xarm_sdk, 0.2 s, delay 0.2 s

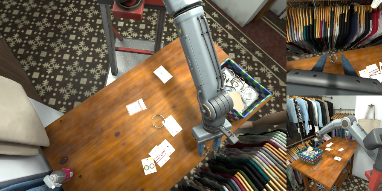R 776 445 36, 46 23 -86, 45 -89 0, 56. Camera 812 177 768, -31 -4 -95, -13 99 0
arm.set_servo_cartesian([775.9, 445.2, 35.6, 179.9, -31.1, 26.6])
arm.set_gripper_position(372)

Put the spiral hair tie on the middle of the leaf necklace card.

arm.set_servo_cartesian([779.1, 447.0, 20.2, 179.9, -31.1, 26.6])
